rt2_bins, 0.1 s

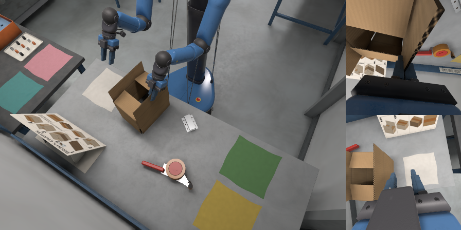R 582 -180 344, 53 1 -85, 2 -100 0, 40. L 617 116 262, 53 -7 -85, 13 99 0, 7. Base. Camera 1016 551 1239, -34 -27 -90, -53 85 -5

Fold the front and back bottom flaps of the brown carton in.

0 128 128 128 128 128 128 145 125 128 128 128 128 136 255 128 128 128
